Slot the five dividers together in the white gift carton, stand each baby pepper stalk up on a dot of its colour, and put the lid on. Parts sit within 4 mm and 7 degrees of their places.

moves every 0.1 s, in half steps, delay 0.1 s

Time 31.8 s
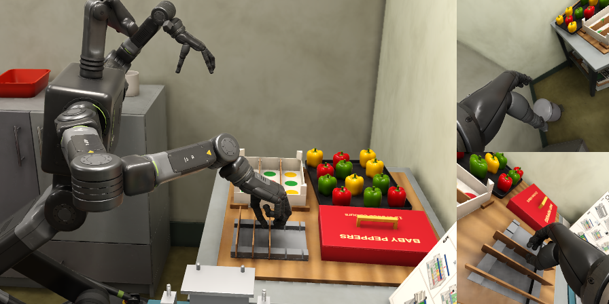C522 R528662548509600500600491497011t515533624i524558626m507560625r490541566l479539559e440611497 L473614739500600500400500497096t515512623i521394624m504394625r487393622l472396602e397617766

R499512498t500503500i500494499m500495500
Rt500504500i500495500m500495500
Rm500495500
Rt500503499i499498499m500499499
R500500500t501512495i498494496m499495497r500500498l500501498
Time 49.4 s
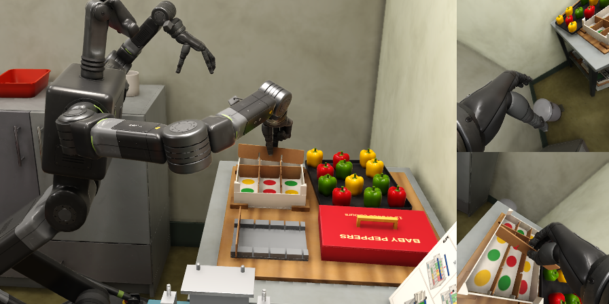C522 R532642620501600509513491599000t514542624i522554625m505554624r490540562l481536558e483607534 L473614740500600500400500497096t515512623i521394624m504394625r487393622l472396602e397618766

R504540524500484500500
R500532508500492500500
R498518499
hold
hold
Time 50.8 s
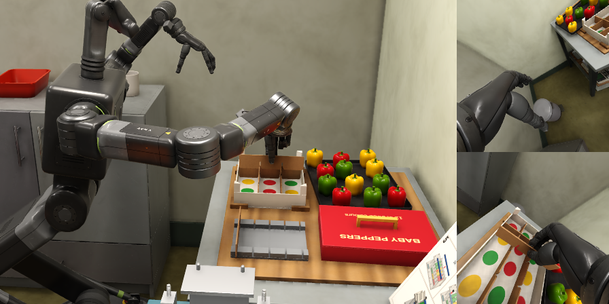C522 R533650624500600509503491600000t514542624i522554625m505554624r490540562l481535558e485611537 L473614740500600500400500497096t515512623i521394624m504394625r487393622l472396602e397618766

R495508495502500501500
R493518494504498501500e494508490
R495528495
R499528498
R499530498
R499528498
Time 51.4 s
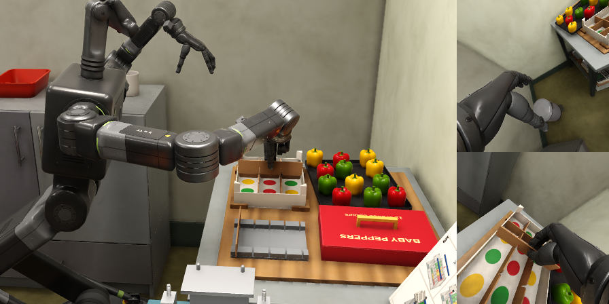C522 R532656623500599510502490599000t514542624i522554625m505554624r490540562l481535558e485614536 L473614740500600500400500497096t515512623i521394624m504394625r487393622l472396602e397618766

R499528498
R499528498
R499528498
R499522498
R498514499
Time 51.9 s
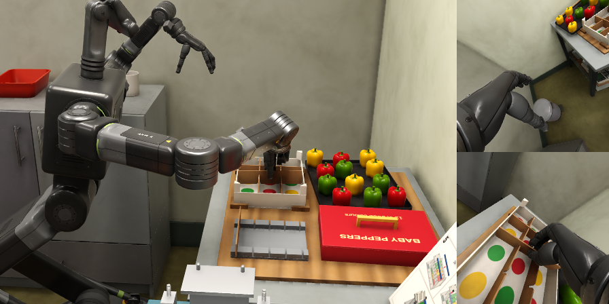C522 R533663623500599510502490599000t514542624i522554625m505553624r490540562l481535558e484618536 L473614740500600500400500497096t515512623i521394624m504394625r487393622l472396602e397618766

hold
hold
hold
hold
R499498498t503518493i499490496m500491496l500500501
Rt501506498i500497499m500497499l500500501
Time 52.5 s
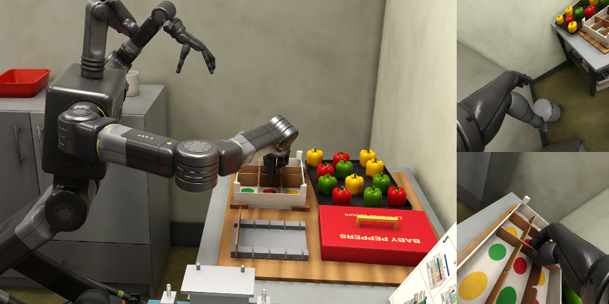C522 R532665624500599510502490599000t514542624i522554625m505553624r490540562l481535558e484619536 L473614740500600500400500497096t515512623i521394624m504394625r487393622l472396602e397618766

R499500498t500499500i500501500m500501500l501500500
Rt500499500m500501500l501500500
Rt500499500i499502500m500502500
Rt500498500i499502500m500502500
Rt500493500i500506500m500506500r500500501l500501500
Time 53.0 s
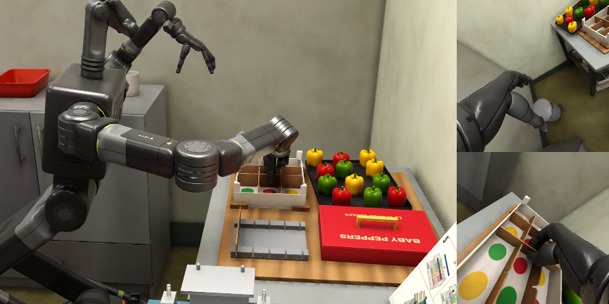C522 R533665623500599510502490599003t514539624i522557625m504556625r490540562l481535559e484619536 L473614740500600500400500497096t515512623i521394624m504394625r487393622l472396602e397618766

R499494498t501489500i501509500m501510500r500500502l499501500
R499478498t501491500i502507500m501508500
R497456497501502498500r500500502l500501500e499474496
R495432488501506498500m501501500r500500502l500501500e493460486
R490418477500514500500l500501500e486454474
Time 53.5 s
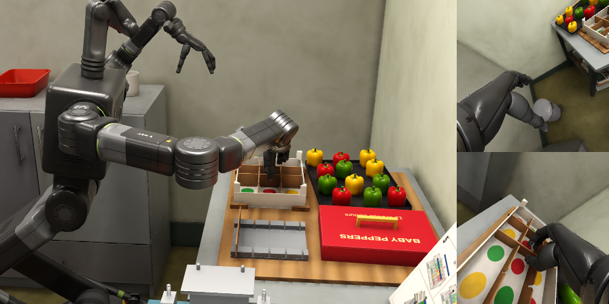C522 R532658623501599510504490599021t515529624i523565625m505565625r490540565l479537559e484615535 L473614740500600500400500497096t515512623i521394624m504394625r487393622l472396602e397618766

R485426457502526501500l500501500e472458451
R479448440500536500500l500501500
R477470432500540500500l500501500
R475480431500540500500
R477492432499540502500l500501501
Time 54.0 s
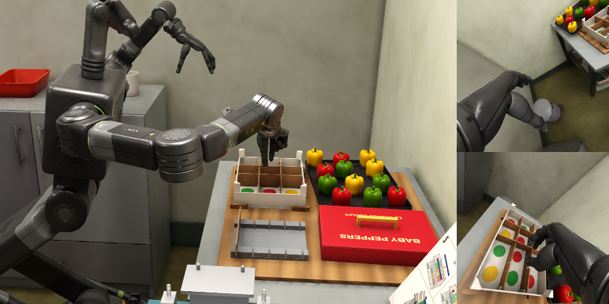C522 R528646609504599510531489594022t515528624i523565625m506565625r490540566l479538559e473607520 L473614739500600500400500497096t515512623i521394624m504394625r487393622l472396602e398618766

R477496432500542500500
R477498432500542500500e440486447
R475498431500542500500e439488451
R477498432499540502500e443492458
R477500432499540502500
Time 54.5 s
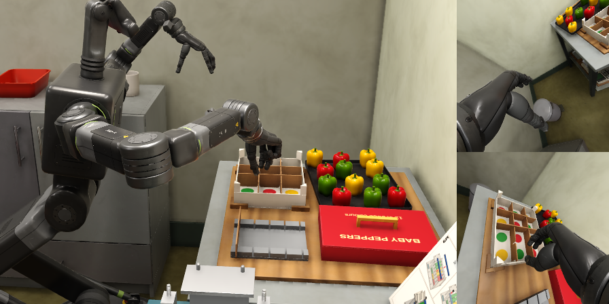C522 R522646593507599508563490577022t515528624i523565625m506565625r490540566l479539560e458604507 L473614740500600500400500497096t515512623i521394624m504394625r487393622l472396602e397618766

R479498432500542500500
R477498432500542500500
R477498432499542502500
R477498432499542502500
R479500432498542501500
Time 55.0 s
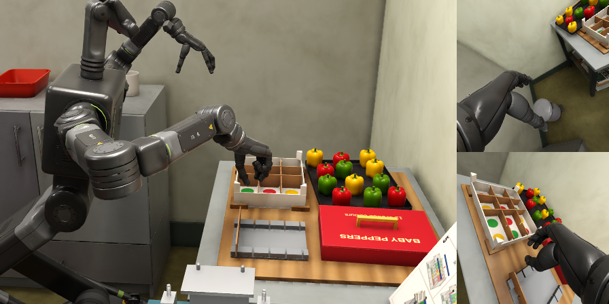C522 R517646578508599506584490553022t515528624i523565625m506565625r490540566l479539560e447606500 L473614739500600500400500497096t515512623i521394624m504394625r487393622l472396602e397618766

R479500432498542499500
R479500432500542500500
R477502432499540502500
R478508434499540502500
R480516437498538501500
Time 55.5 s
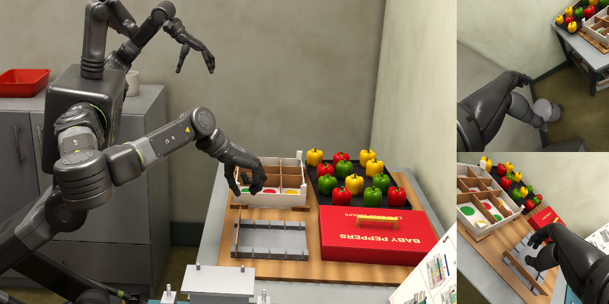C522 R511646559509600502598490517022t515528624i523565625m506565625r490540566l479539560e432609494 L473614739500600500400500497096t515512623i521394624m504394625r487393622l472396602e397618766

R481526445500534500500
R485534455500528500500
R491536473499518502500
R497532489
R501518498
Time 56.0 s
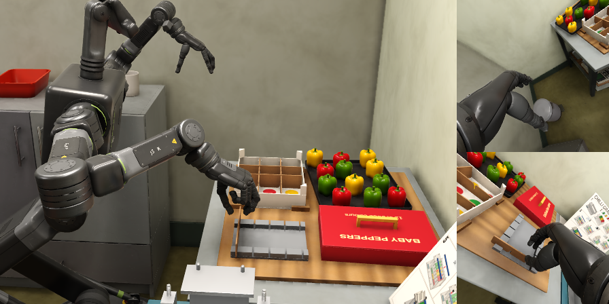C522 R508654550509600500600491497022t515528624i523565625m506565625r490540566l479539560e425612493 L473614739500600500400500497096t515512623i521394624m504394625r487393622l472396602e397618766

hold
R500500500
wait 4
R504500501
hold
hold
hold
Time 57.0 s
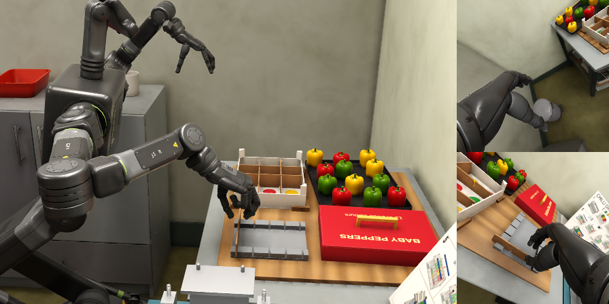C522 R509655550509600500600491497022t515528624i523565625m506565625r490540566l479539560e426612493 L473614739500600500400500497096t515512623i521394624m504394625r487393622l472396602e397618766

R501510498t500503500i500497500m500498500
R501524498t500505500i500495500m500496500
R500534500500502500500
R500536500t500505500i500495500m500496500
R500532500t500504500i500495500m500496500
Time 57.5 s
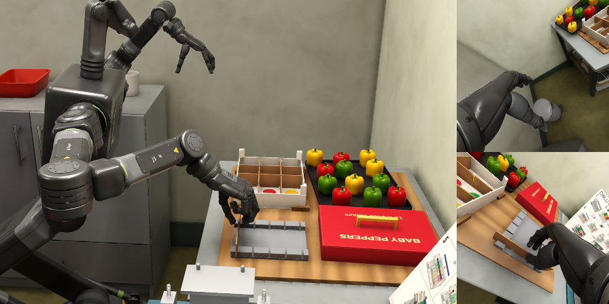C522 R509661550509600499600491497012t515533624i523560625m506561625r490540566l479539560e426613493 L473614739500600500400500497096t515512623i521394624m504394625r487393622l472396602e397618766

R500524500t500504500i500495500m500496500
Rt500504500i500495500m500496500
R500504500t500504500i500495500m500496500
Rt500504500i500495500m500496500
Rt499500500i500499500m500496501
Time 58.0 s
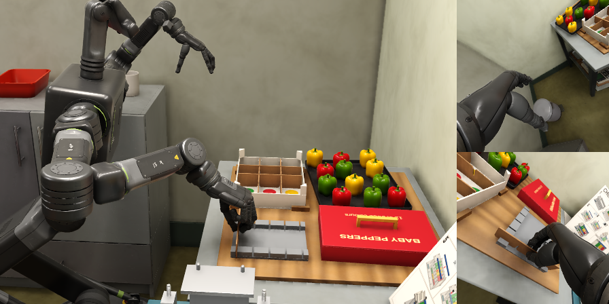C522 R509664550509600500600491497001t515538625i524554626m506555625r490540566l479539560e426613493 L473614739500600500400500497096t515512623i521394624m504394625r487393622l472396602e397618766

Rm500496500
Rt500508498i499495498m500499499
Rt502519493i498490496m500495496r500500498l500501498
Rt503528488i497486494m499491494r500500497l501500497
Rt503528488i496485494m499489494l501500497
